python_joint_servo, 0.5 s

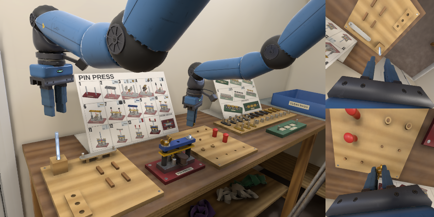R joints -1 32 46 0 -78 -22, 610 -209 875, 0 0 -100, -39 92 0, 17. L joints 12 33 68 0 -102 18, 617 326 1005, 0 0 -100, -50 87 0, 28. Torso joints 822. Base. Camera 2 450 1204, 74 -60 -30, -61 -79 7
right.servo_j([-0.014, 0.567, 0.800, -0.004, -1.364, -0.388])
right.gripper.move(0.017)
left.servo_j([0.203, 0.579, 1.191, -0.002, -1.772, 0.321])
left.gripper.move(0.028)
torso.move(0.822)
base.move(0.000, 0.000, 0.000)

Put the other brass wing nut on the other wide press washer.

right.servo_j([-0.213, 0.282, 1.382, -0.003, -1.664, 0.330])
right.gripper.move(0.000)
left.servo_j([0.203, 0.580, 1.190, -0.002, -1.772, 0.322])
